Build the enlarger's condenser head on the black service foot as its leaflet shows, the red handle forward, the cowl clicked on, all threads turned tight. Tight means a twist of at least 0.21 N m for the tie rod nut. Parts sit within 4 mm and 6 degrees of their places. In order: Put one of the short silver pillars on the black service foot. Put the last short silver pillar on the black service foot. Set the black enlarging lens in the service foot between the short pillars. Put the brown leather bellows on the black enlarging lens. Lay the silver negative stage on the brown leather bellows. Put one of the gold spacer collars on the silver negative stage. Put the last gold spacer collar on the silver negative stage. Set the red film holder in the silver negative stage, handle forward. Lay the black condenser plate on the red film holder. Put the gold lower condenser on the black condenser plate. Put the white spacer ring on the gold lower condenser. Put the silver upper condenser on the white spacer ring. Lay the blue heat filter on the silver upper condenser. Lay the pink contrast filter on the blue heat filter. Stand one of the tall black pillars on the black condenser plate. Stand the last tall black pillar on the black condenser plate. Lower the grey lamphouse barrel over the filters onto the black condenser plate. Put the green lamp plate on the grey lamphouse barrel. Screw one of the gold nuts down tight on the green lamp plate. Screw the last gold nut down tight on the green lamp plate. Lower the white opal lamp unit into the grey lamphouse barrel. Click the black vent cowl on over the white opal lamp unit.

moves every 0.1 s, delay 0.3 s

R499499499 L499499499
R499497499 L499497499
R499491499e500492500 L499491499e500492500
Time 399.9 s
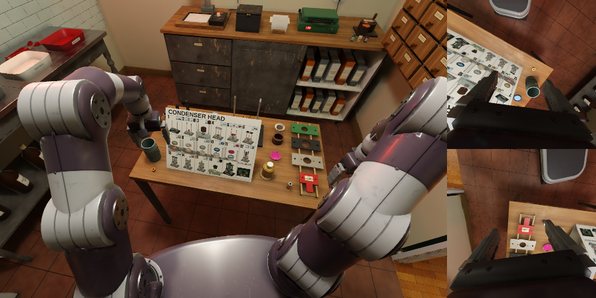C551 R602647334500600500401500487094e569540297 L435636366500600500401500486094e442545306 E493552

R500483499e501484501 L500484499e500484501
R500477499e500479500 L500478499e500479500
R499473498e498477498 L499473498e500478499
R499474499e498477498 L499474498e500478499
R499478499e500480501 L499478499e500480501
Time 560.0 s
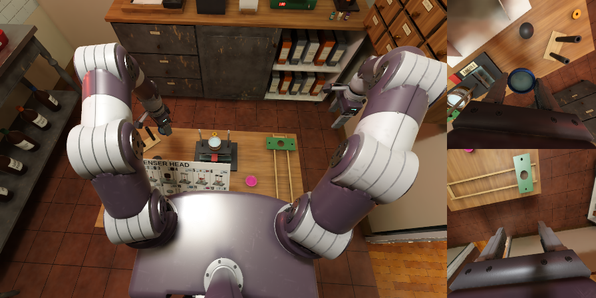C562 R605655366500600500506500600067e577559315 L436678369499600500430499571055e444563328 E503563

L540466491
L540467489
L541469488
L543474487
L544482488
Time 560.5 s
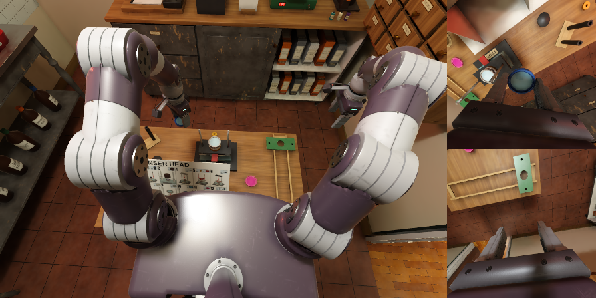C562 R605655366500600500506500600067e577559315 L458659367499600501430499571055e456550319 E503563

L542501488499500498500
L536522490
L524538494500500499500
L512547497
L504551498
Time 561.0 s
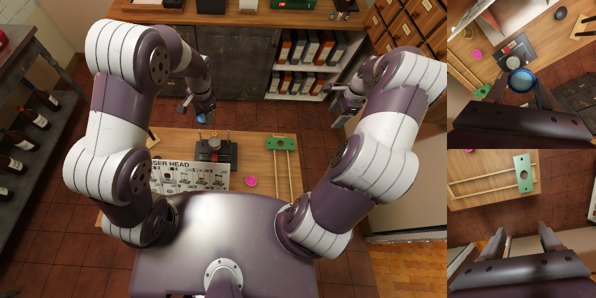C562 R605655366500600500506500600067e577559316 L484651361499600500429499571055e469547313 E503563

L500549499
L499539499
L499528498
L499514499
L499504499
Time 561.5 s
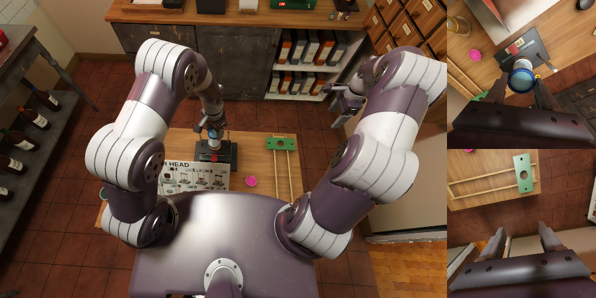C562 R605655366500600500506500600067e577559315 L489677359499600499430500571055e475562324 E503563

hold
hold
hold
hold
L498499499
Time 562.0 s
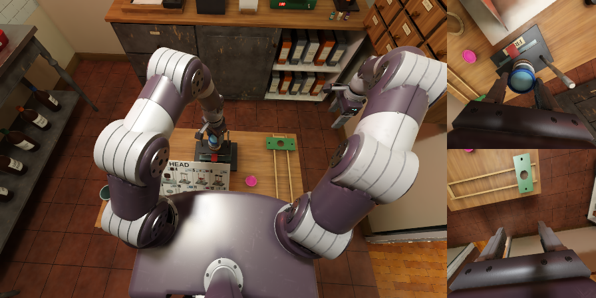C562 R605655366500600500506500600067e577559315 L489682359500600500430500571055e476565325 E503563

L498499500
hold
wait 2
L498505499
L497510499
L498510500
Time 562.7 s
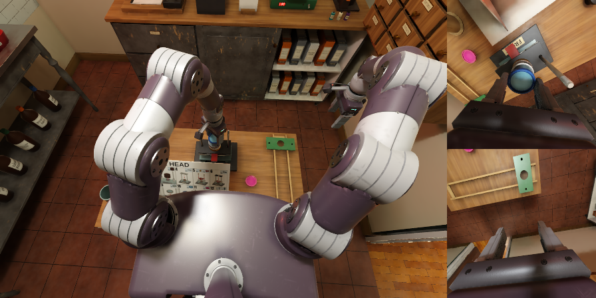C562 R605655366500600500506500600067e577559315 L489682359500600500430500571055e476565325 E503563

L499507500
L499506499
L499505499
L499505499
L499505499
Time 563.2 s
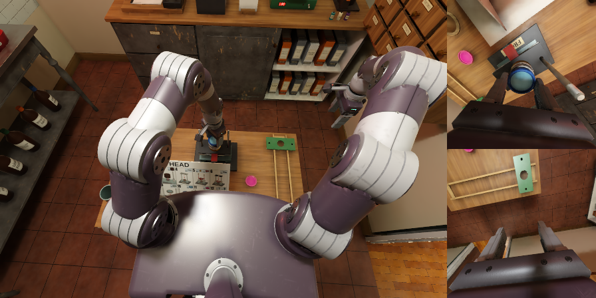C562 R605655366500600500506500600067e577559315 L488687359500600500430500571055e476569327 E503563

L499503499
hold
hold
L499501499500500500521
hold
hold
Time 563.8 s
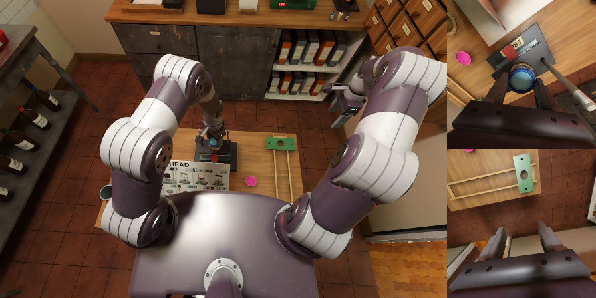C562 R605655366500600500506500600067e577559316 L488689360500600500430500571055e476570328 E503563

L499499499
hold
hold
hold
hold
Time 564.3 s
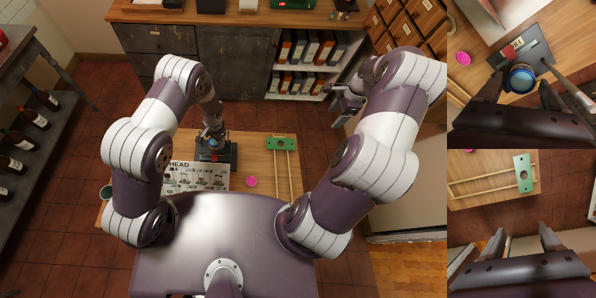C562 R605655366500600500506500600067e577559315 L488690360500600500430500571076e477571328 E503563

L499485499
L499469498500499500500
L501457496500498500500
L505451494500498500500
L513452487499498500500
L522458481499498500500
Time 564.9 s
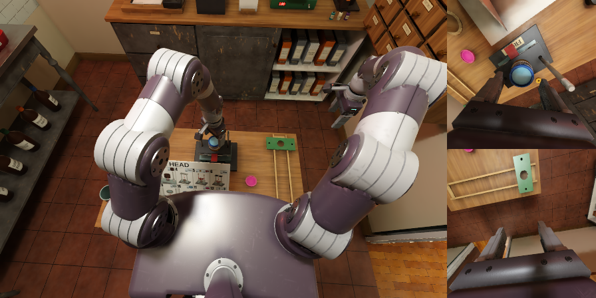C562 R605655366500600500506500600067e577559315 L488681359500600500429500570076e476565325 E503563

L531472475499498500500
L537487469499498500500
L540501467499497499500
L540512467
L537521468499498500500
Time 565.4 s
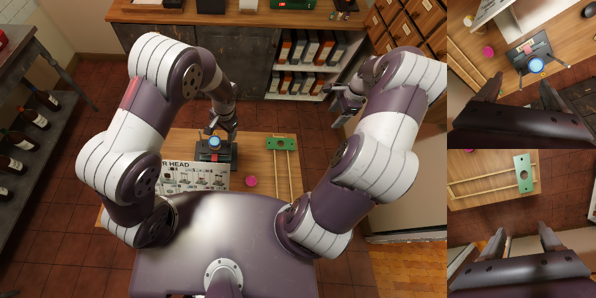C562 R605655366500600500506500600067e577559316 L500661350499600501426499567076e477550312 E503563

L535526471500497499500
L531533473500497499500
L527539476500498499500
L522544481499498499500
L517548485499498499500
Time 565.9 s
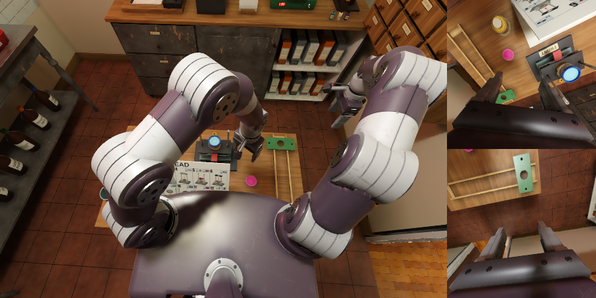C562 R605655366500600500506500600067e577559316 L521671334499600501422499563076e491554306 E503563

L511551490500498498500
L506552494501498498500
L502552496501498499500
L500549498500498499500
L499539499
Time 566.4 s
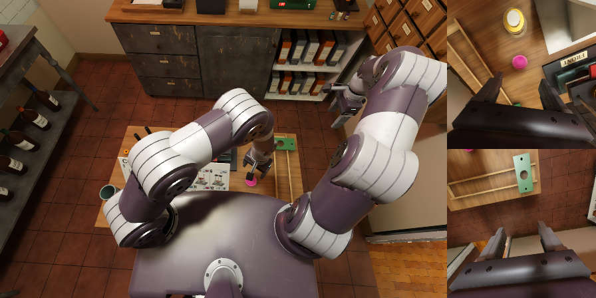C562 R604655366500600500506500600067e577559316 L531700327499600500420499560076e508579308 E503563

L499529499501499499500
L499515499
L499504499
hold
hold
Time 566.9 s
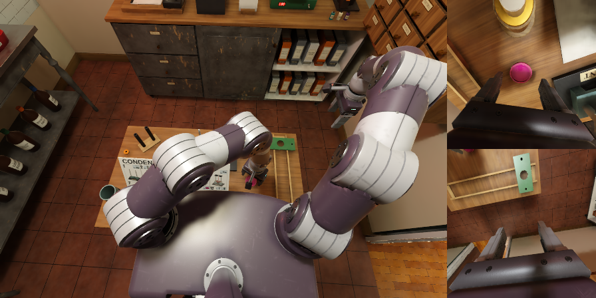C562 R604655366500600500506500600067e577559315 L531719326499600500418499558076e511596311 E503563

L500509499500500499500
L501520500
L501522500
L500519500
L499511499
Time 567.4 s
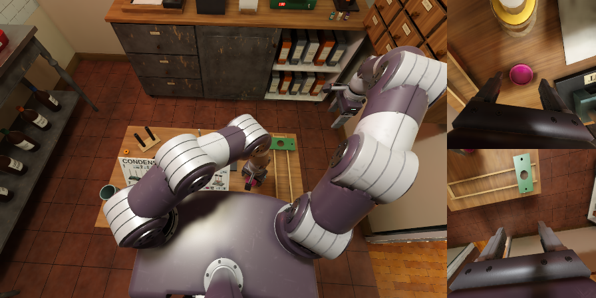C562 R605655366500600500506500600067e577559316 L532723326500600500418500558076e512600311 E503563

hold
hold
hold
L499499500500500500460
L500499500500500500460
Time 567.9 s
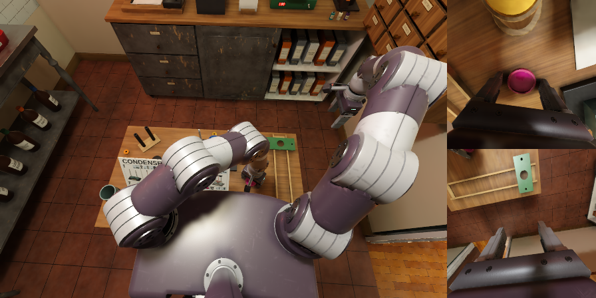C562 R604655366500600500506500600067e577559316 L532729326500600500418500558076e512606311 E503563

L500499499500500500460
L499499499500500500490
L499497499500500500490
L499486499500500499490
L499473499
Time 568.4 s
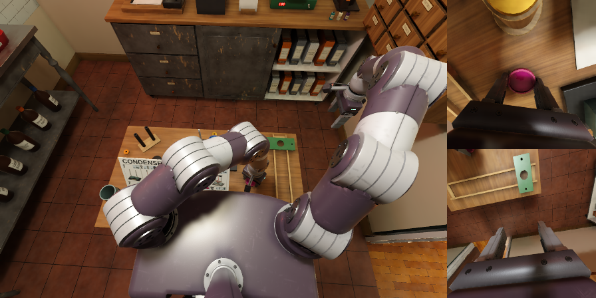C562 R604655366500600500506500600067e577559316 L532729326500600500418500558055e512606311 E503563

L497460500
L496452501500499501500
L493448503
L490448505
L486449508
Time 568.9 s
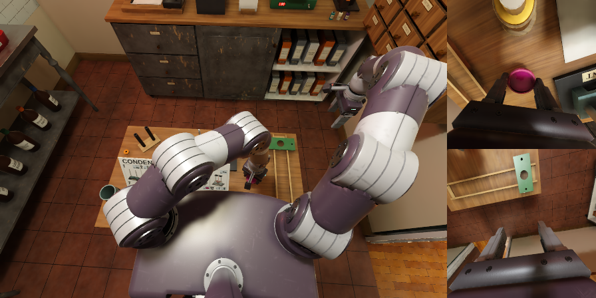C562 R604655366500600500506500600067e577559316 L531715327502600500418501558055e511595311 E503563

L483450511
L479452514
L475454517
L472457519
L470460521
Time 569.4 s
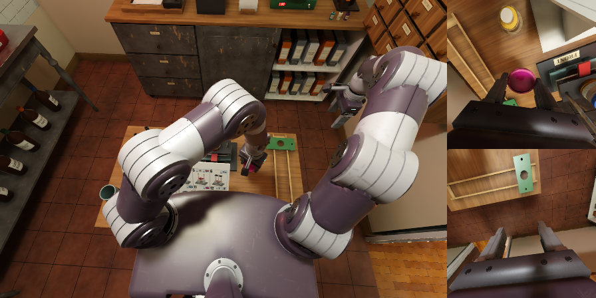C562 R605655366500600500506500600067e577559316 L524685332501600500418501557055e498565309 E503563

L468463523
L466464524
L464468525
L463472527
L463486526
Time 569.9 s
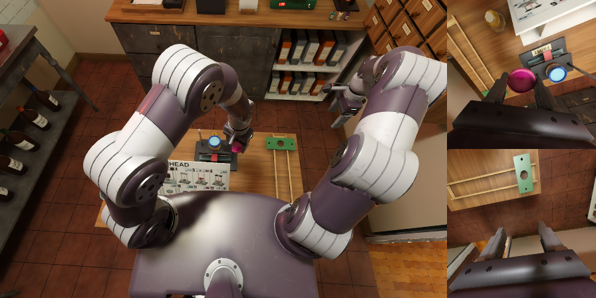C562 R605655366500600500506500600067e577559316 L508663344501600500418501557055e482550309 E503563

L466500524
L475517518
L483530512501501501500
L490537507
L494538503
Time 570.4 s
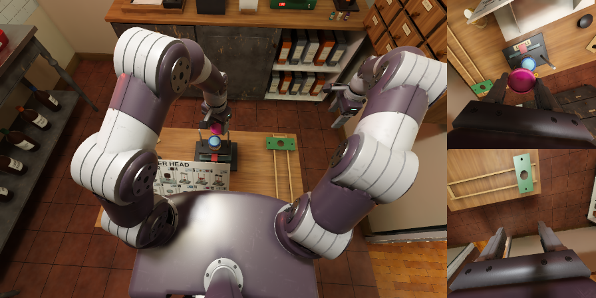C562 R605655366500600500506500600067e577559316 L491660357501600499418501557055e473550315 E503563

L497534500
L498528499
L499515499
hold
hold
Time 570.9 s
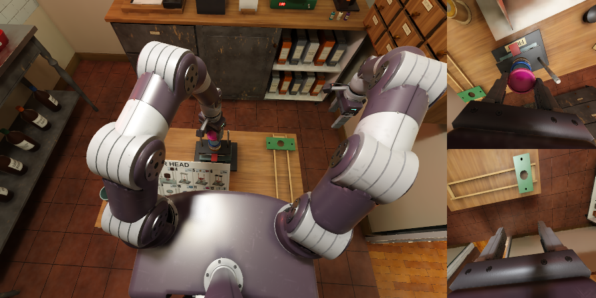C562 R605655366500600500506500600067e577559315 L488677359500600500418500558055e474560323 E503563

L500505499
L501511499500500501500
L501510499
L500507500
L499506499
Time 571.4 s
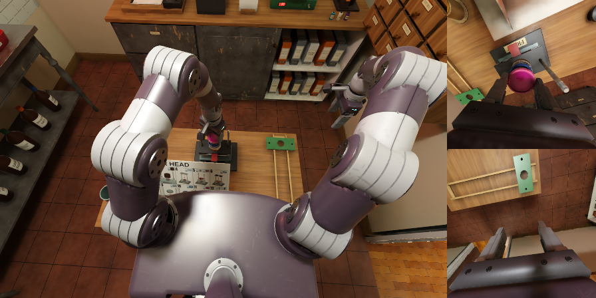C562 R605655366500600500506500600067e577559316 L488681360500600500418500558055e475563325 E503563

L498505499
L499505499
L499505499
L499503499
hold
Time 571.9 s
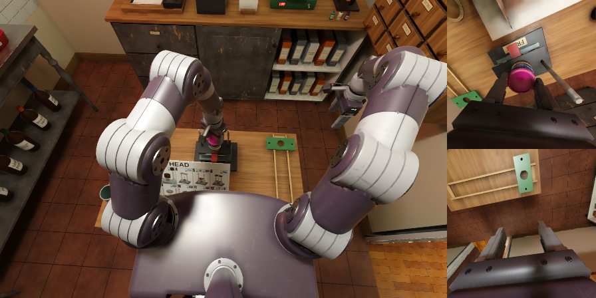C562 R605655366500600500506500600067e577559315 L488686360499600500418499558055e476568327 E503563

hold
L499500499500500500512
hold
hold
hold
hold
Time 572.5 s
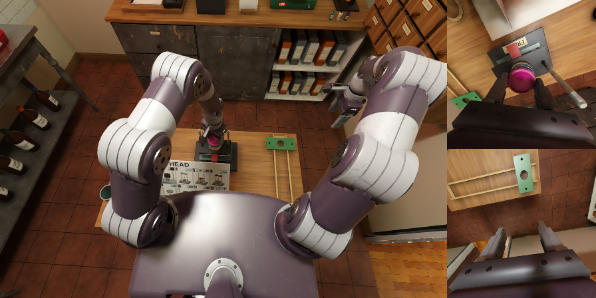C562 R605655366500600500506500600067e577559316 L489687360500600500418500558065e476568327 E503563

hold
L498486499
L498472499
L496462499
L494458499
L489460500
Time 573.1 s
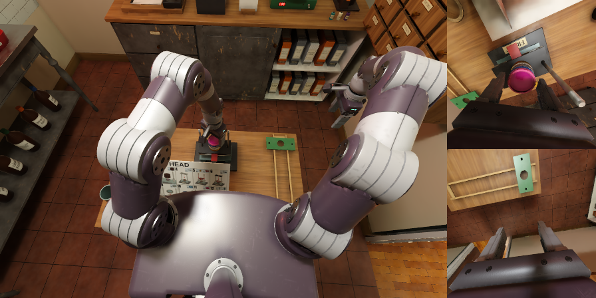C562 R605655366500600500506500600067e577559315 L488683359500600500418499558067e475564324 E503563

L483465502
L475472504
L468478504
L462488505
L458497505
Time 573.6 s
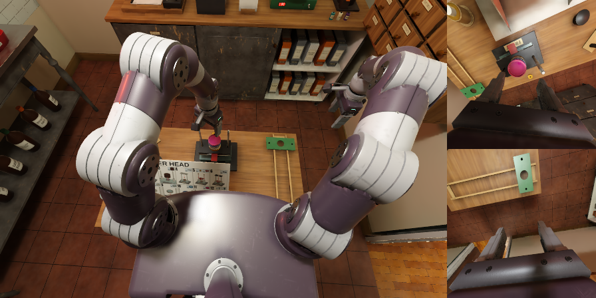C562 R605655366500600500506500600067e577559316 L484664360500600501418499558067e470552318 E503563

L454506506
L451513506
L450516506
L450517507
L451517507
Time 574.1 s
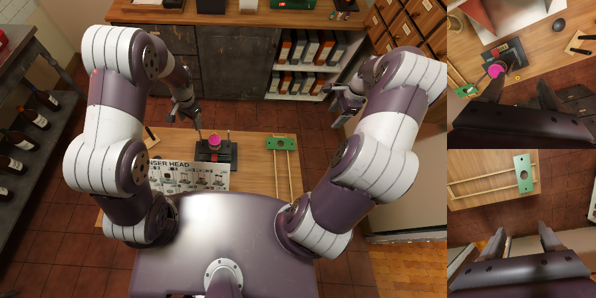C562 R605655366500600500506500600067e577559316 L463660363500600500418500558067e458549318 E503563

L451518507
L451518506
L451518506
L451518507
L451519507
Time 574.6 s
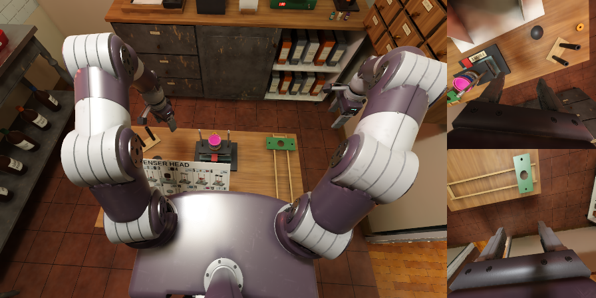C562 R605655366500600500506500600067e577559315 L434670368501600500418501558067e441559325 E503563

L451519507
L452521506
L455524505
L460525505
L471524504
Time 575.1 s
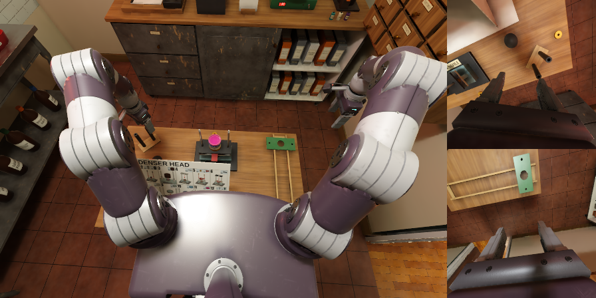C562 R605655366500600500506500600067e577559315 L411680371501600499418501558067e428569329 E503563

L483521502
L493512500
hold
L500500499
hold
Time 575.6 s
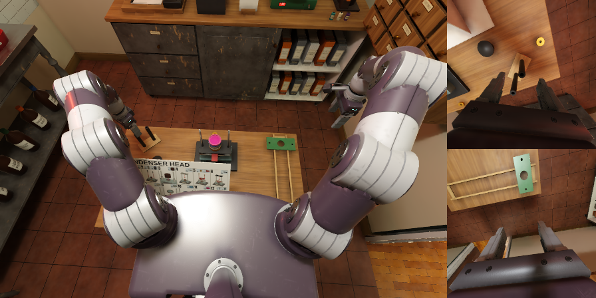C562 R605655366500600500506500600067e578559315 L392693373500600499418501558067e417586332 E503563

L500501499500500500469
L502510500
L503520500
L503525499501499500500
L501526499
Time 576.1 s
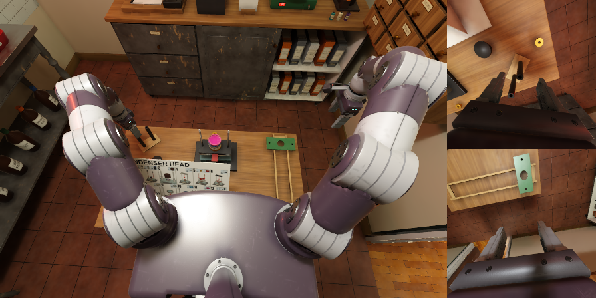C562 R605655366500600500506500600067e578559315 L392694374500600500418500558059e416586332 E503563

L500524499
L500520500
L500512499
hold
hold
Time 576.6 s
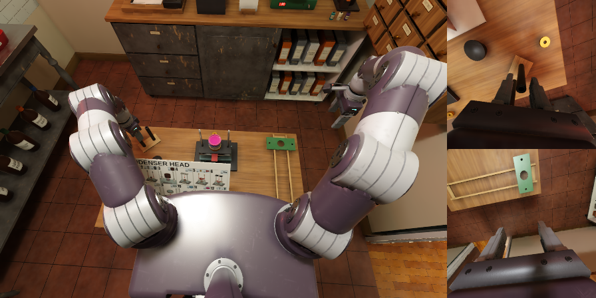C562 R605655366500600500506500600067e578559315 L393707374500600500418500557036e416597334 E503563

hold
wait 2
L501499500
hold
L501498499
hold
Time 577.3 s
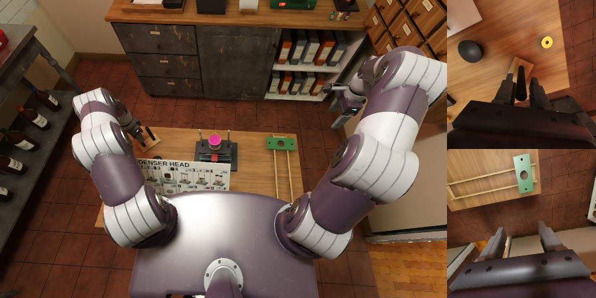C562 R605655366500600500506500600067e578559315 L393711374500600500418500557036e416600334 E503563

hold
hold
L500499499500500500464
hold
hold
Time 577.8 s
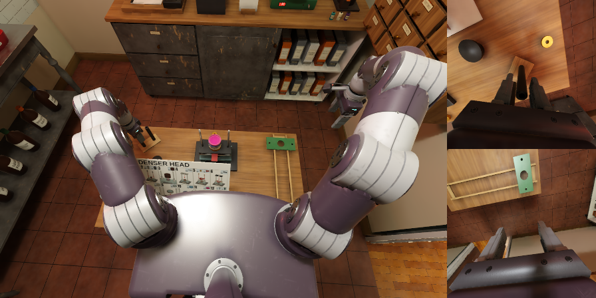C562 R605655366500600500506500600067e578559315 L393711374500600500418500557036e416600334 E503563

hold
L500494499
L500484499
L500474498500499500500
L501467498500496500500
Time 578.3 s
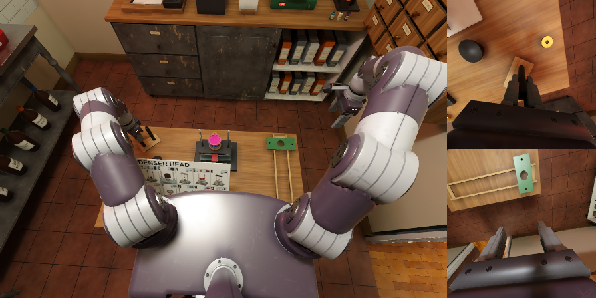C562 R605655366500600500506500600067e578559315 L393710374500600500418500557017e416600334 E503563

L501461498499492500500
L501454499499488499500
L502449499500485499500
L505447498500484499500
L510448498499484499500
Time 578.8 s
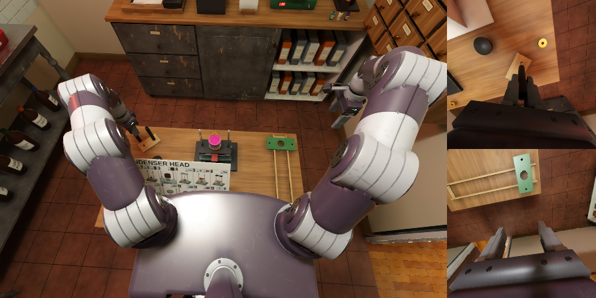C562 R605655366500600500506500600067e578559315 L393691374500600501412500547017e418583331 E503563

L517450497499483500500
L525454496499482500500
L532459495499481499500
L539465494499481499500
L544472493500481499500
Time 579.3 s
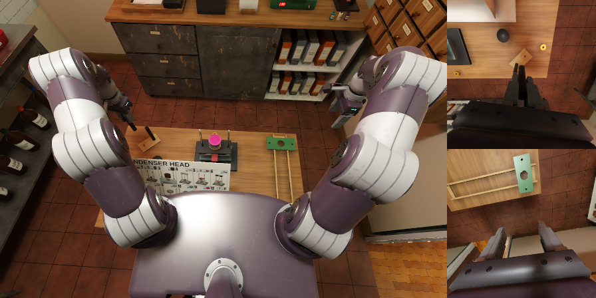C562 R605655366500600500506500600067e578559315 L401664373499600501401499517017e425562324 E503563

L547479492500481499500
L549485492499480499500
L551488492499480499500
L552489493500480499500
L551490493500481499500
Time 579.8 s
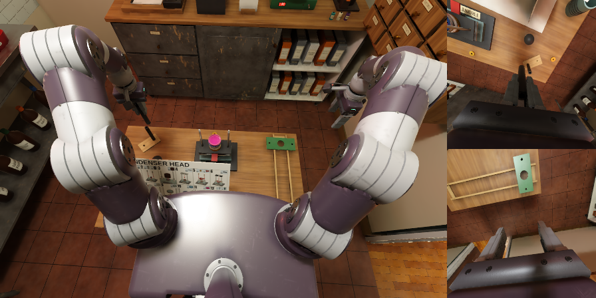C562 R605655366500600500506500600067e577559315 L422651370499600501401499484017e437550318 E503563

L551490492500481498500
L551490492500480498500
L551490492500481499500
L551491492499482499500
L551491492500482499500
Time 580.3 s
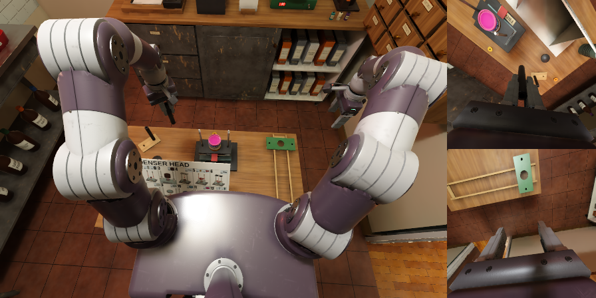C562 R605655366500600500506500600067e577559315 L452645367499600501416500445017e453543312 E503563

L551491493500482499500
L551492493500483498500
L551495492500484498500
L550499492500485499500
L542504494500487499500
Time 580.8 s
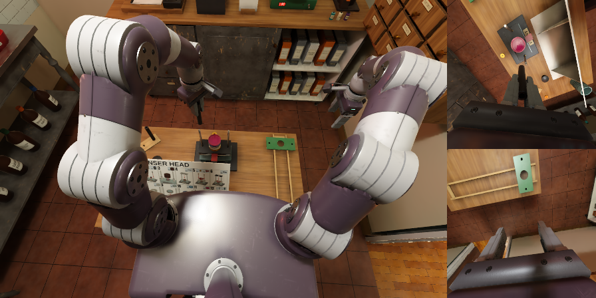C562 R605655366500600500506500600067e577559315 L478641364499600500437500422017e463542309 E503563

L528510495500490499500
L515511497500494499500
hold
hold
hold
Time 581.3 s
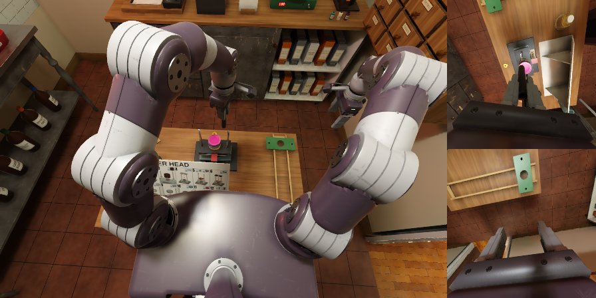C562 R605655366500600500506500600067e577559315 L499644361499600500457500409017e474545310 E503563

hold
hold
hold
hold
hold
L503501496
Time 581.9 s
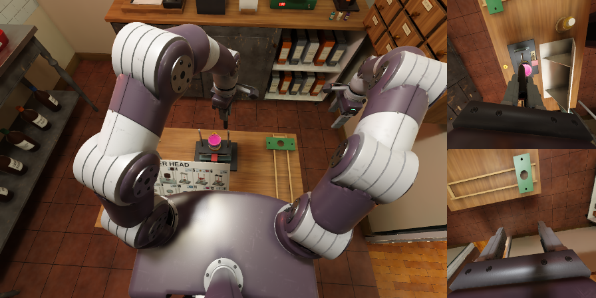C562 R605655366500600500506500600067e577559315 L500644361500600500458500409017e474545310 E503563

L507503494
L507504495
L504504497
L500505499
L499506499
L499507499
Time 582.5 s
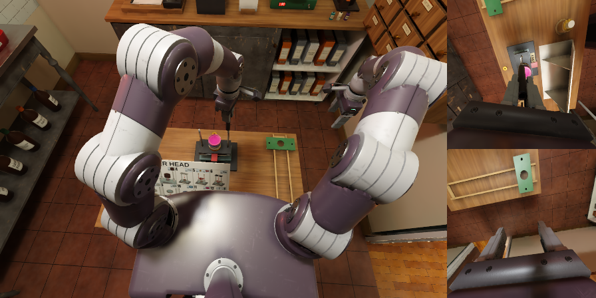C562 R605655366500600500506500600067e577559316 L503646359500600500458500409017e476546310 E503563

L499506499
L499503499
hold
hold
hold
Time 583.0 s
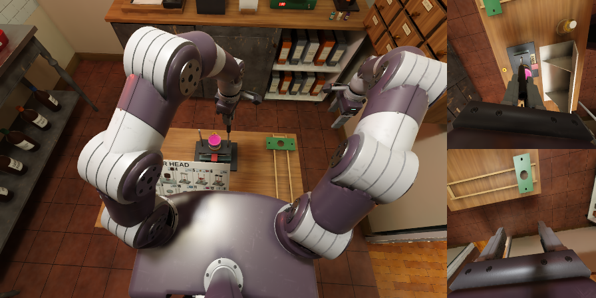C562 R605655366500600500506500600067e577559315 L503649359500600500458500409017e477547311 E503563

L498511499
L499523499
L499530499
L499533499
L499534499
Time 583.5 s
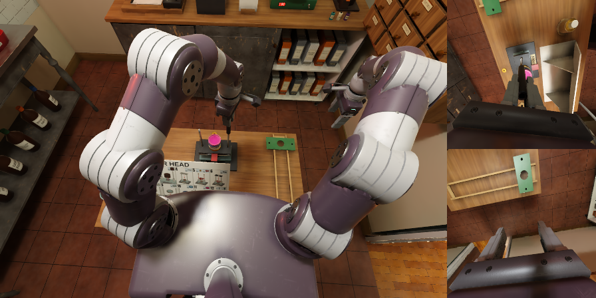C562 R605655366500600500506500600067e577559316 L503655360500600500458500409017e478550314 E503563

L499534499
L499533499
L499531498
L499523499
L499515499
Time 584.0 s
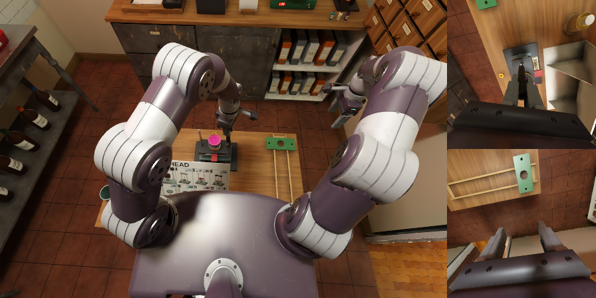C562 R605655366500600500506500600067e577559315 L503672359500600500458500409017e481559320 E503563

L499509499
L499506499
L499503499
hold
hold
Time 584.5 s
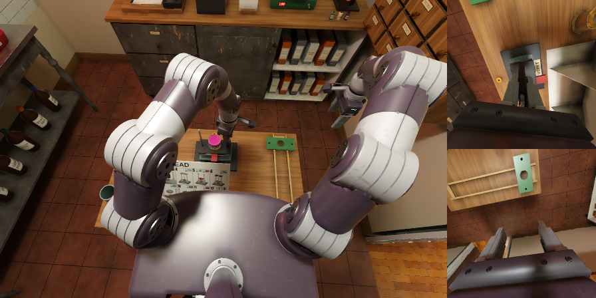C562 R605655366500600500506500600067e577559315 L503683359500600500458500409017e484567324 E503563

L499499499500500500519
hold
hold
hold
hold
hold
